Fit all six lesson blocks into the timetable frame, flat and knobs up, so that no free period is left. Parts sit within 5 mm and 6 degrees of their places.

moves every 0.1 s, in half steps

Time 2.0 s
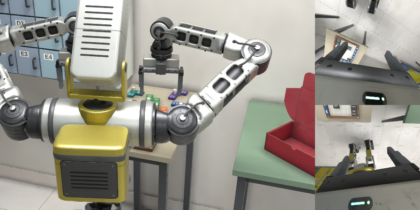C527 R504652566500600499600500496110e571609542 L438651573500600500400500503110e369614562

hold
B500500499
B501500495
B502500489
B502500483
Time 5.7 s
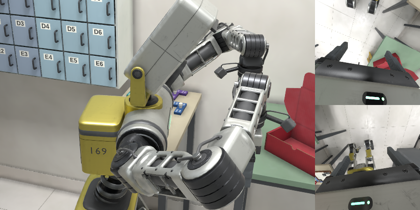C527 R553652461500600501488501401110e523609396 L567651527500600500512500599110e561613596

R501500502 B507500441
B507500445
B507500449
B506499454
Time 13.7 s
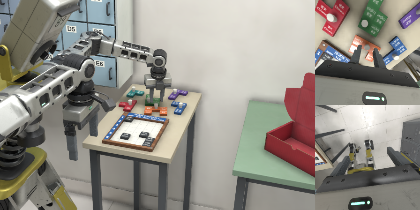C527 R455652486500600501471500404110e415610427 L502716680496599517597500523034e434645668

L501530502500498500500
L500532500
L500524500
L500516500
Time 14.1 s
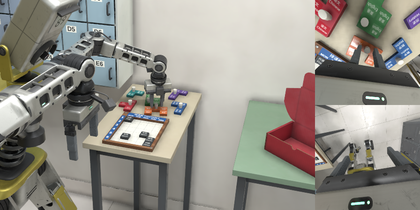C527 R455652486500600501471500404110e415610427 L502722680496599517597500524034e436645668

hold
hold
L500500500500500500466
hold
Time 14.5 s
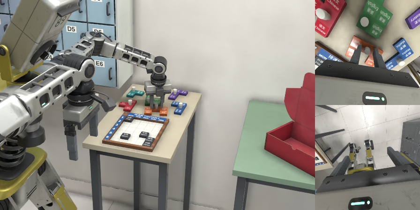C527 R455652486500600501471500404110e415610427 L502723680496599517597500524022e436645668

hold
hold
L500498500
L500488500
L500476500
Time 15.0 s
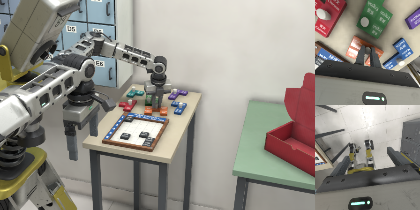C527 R455652486500600501471500404110e415610427 L502722680496599517597500524016e436645668

L499454498500496500500
L496436495500490500500
L493446490500478500500
L490468482500468500500
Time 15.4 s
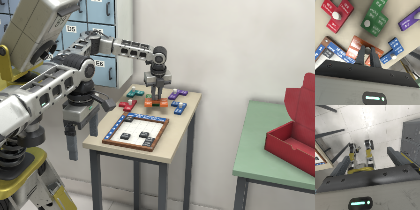C527 R455652486500600501471500404110e415610427 L501711679495599516595500532016e433645669

L489486478501464502500e498506499
L486496475501462502500e498506499
L486500475500462500500e498502499
L486500475500462500500e498502499
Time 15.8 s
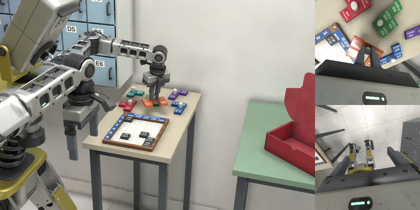C527 R455652486500600501471500404110e415610427 L498709674490598514582500557016e432645669

L488500474500462500500
L488500474500464500500
L486500475498462501500
L486500475498462501500
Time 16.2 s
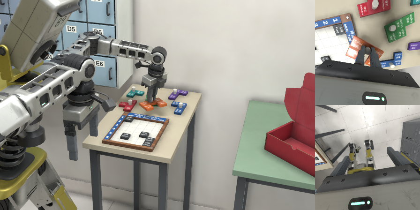C527 R455652486500600501471500404110e415610427 L495709668486598511562500578016e431646669

L489500476500462500500
L488498474500462500500
L488498474500464500500
L488500474500464500500
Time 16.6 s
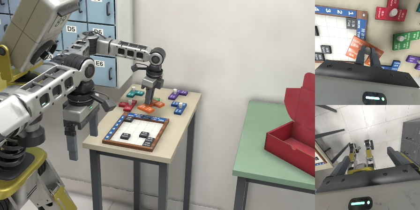C527 R455652486500600501471500404110e415610427 L492709663484598507537500593016e430645669

L486500475500462500500
L486500475500462500500
L486500475500462500500
L488500474498462501500
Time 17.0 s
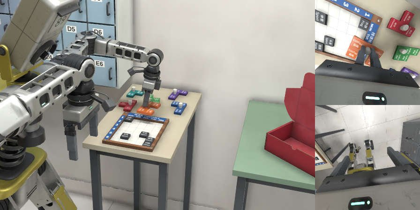C527 R455652486500600501471500404110e415610427 L489709657483598502509500600016e429645669

L489500476500462500500e487508500
L488500474500462500500
L488498474500462500500
L488498474500464500500
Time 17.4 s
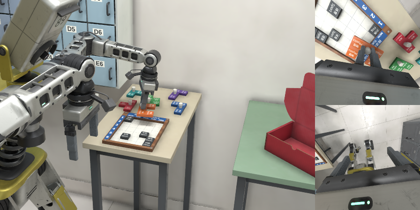C527 R455652486500600501471500404110e415610427 L487709652483598497480500598016e426646669

L488500474500464500500
L486500475498462501500
L488500474498462501500
L489500476500462500500
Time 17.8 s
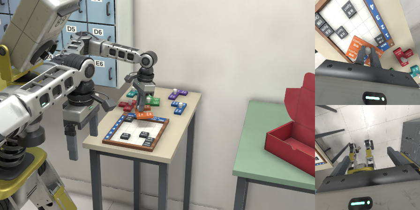C527 R455652486500600501471500404110e415610427 L484709646484598491453500588016e423646669

L489500476500462500500e481510500
L488498474500462500500e481510500
L488498474500462500500
L486500475500462500500
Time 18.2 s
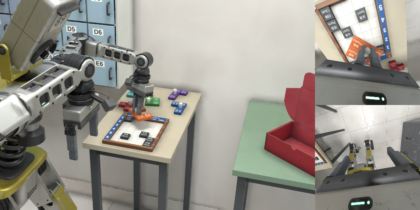C527 R455652486500600500471500404110e415609427 L481709641488598488429500571016e420647669

L488500474500464500500
L488500474500464500500
L488500474500462500500
L489500476500462500500
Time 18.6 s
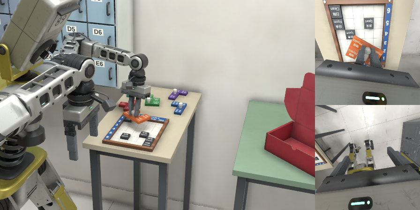C527 R455652486500600501471500404110e415609427 L478709635492599485412500548016e416647669

L489500476498462501500
L488500474498462501500e480510498
L486498475500462500500e482508497
L489500476500464500500e485502498
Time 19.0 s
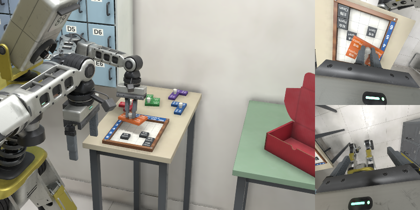C527 R455652486500600501471500404110e415609427 L476709630496598483402500521016e412648669

L490508482500468500500
L494516487500472500500
L496528493500484500500
L499534496500494500500
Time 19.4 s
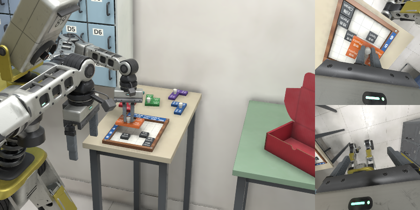C527 R455652486500600501471500404110e415610427 L474713626500598482400500501016e410648669

L500528500
L500516500
L500506500
L500502500
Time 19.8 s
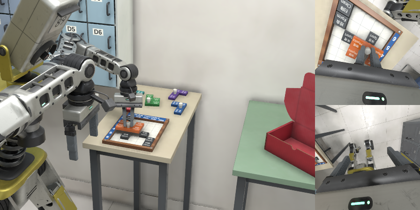C527 R455652486500600501471500404110e415610427 L474717626500598482400500500016e412647669

hold
hold
L500500500
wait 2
L499500504
L500500506500498500500
